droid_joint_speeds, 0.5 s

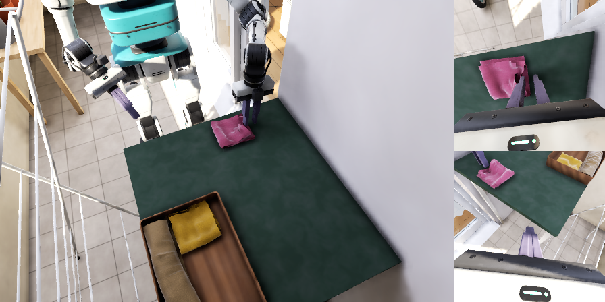R joints -6 11 -7 137 23 -91 -8, 413 -142 71, 54 35 -77, 49 -87 -5, 0. L joints 51 27 -42 74 50 -97 -154, 567 232 31, 7 -7 -99, 3 100 -7, 23. Torso joints 377. Base. Camera 1157 -74 784, -54 19 -82, 38 92 -3

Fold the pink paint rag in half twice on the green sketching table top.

[0.00, 0.00, 0.00, 0.00, 0.00, 0.00, 0.00, 1.00, 0.04, 0.02, -0.01, 0.10, -0.02, -0.09, 0.08, 0.88, 0.000, 0.000, 0.000, 0.000]
